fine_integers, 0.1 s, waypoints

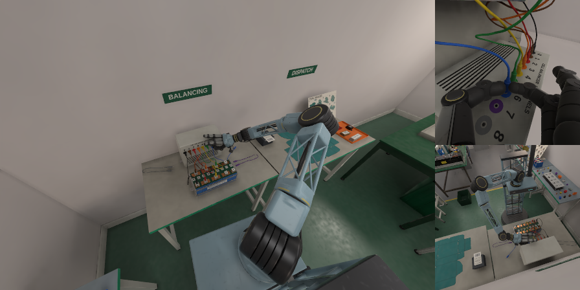R 758 -39 171, 28 86 -43, -7 47 88, 4, tips 0 -16 157, 30 95 176, 0 12 162, -30 108 171. Camera 15 176 954, 67 -23 -71, -33 -94 0
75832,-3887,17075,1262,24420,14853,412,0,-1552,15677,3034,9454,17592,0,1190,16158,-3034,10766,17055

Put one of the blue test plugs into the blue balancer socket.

76998,-3615,17083,1453,24406,14777,0,0,221,14508,3034,9376,17675,0,-1733,13952,-3034,10815,16976
